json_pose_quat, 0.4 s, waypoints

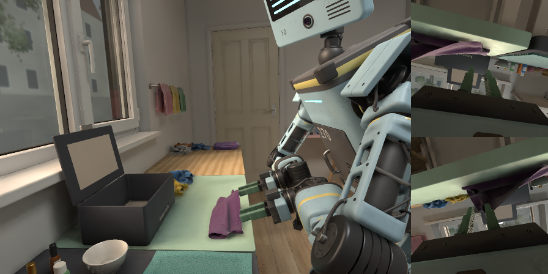R 386 -67 67, 95 -3 -31, 3 100 0, 25. L 382 119 66, 95 -3 -32, 3 100 0, 24. Base. Camera 390 794 389, 14 -98 -14, -99 -13 -5
{"right": {"position": [0.386, -0.067, 0.067], "rotation": [0.586, 0.011, 0.810, -0.008], "gripper": 0.025}, "left": {"position": [0.382, 0.119, 0.066], "rotation": [0.584, 0.014, 0.811, -0.007], "gripper": 0.024}, "base": [0.000, 0.000, 0.000]}

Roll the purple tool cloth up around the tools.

{"right": {"position": [0.391, -0.073, 0.093], "rotation": [0.515, 0.009, 0.857, -0.010]}, "left": {"position": [0.387, 0.123, 0.091], "rotation": [0.513, 0.018, 0.858, -0.010]}}
